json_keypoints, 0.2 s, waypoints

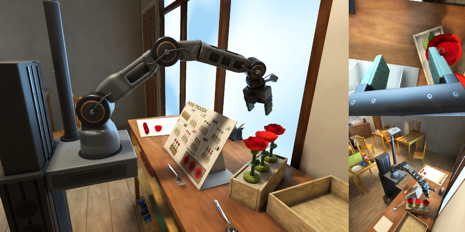R 706 -94 285, 40 13 -91, 31 -95 0, 69. Base. Camera 86 -757 500, 32 90 -28, 94 -34 0
{"arm": {"points": [658.4, -109.4, 394.2, 692.4, -51.6, 285.3, 720.2, -136.0, 285.4]}, "base": [0.0, 0.0, 0.000]}

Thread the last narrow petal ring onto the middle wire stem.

{"arm": {"points": [641.2, -48.4, 401.5, 665.6, 10.4, 290.5, 700.6, -71.3, 290.5]}, "base": [0.2, 0.0, 0.000]}
